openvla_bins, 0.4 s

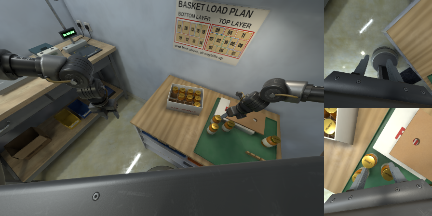R 417 50 687, -6 38 92, 98 -18 13, 62. L -271 46 585, 0 57 82, 100 -7 4, 50. Base. Head -5 55. Camera 726, 0 -57 -82

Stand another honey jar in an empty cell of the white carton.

152 149 115 136 119 116 143 128 128 128 128 128 128 115 128 128 128 128 128
